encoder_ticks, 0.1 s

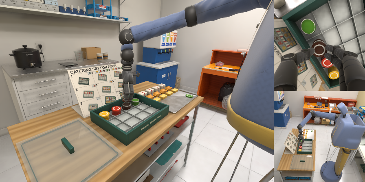R joints 84 32 -105 97 -72 -8 2, 752 -138 101, 1 0 -100, -89 45 -1, 33, tips 0 -27 177, 15 28 179, -15 28 179. Torso joints 868. Base. Camera 132 407 471, 65 -67 -37, -71 -71 3
3009,2407,848,3152,1227,1962,2066,33,0,-27,177,15,28,179,-15,28,179,868,0,0,2048

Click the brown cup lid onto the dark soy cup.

3005,2406,847,3147,1230,1960,2063,18,0,-6,169,15,10,173,-15,11,173,868,0,0,2048
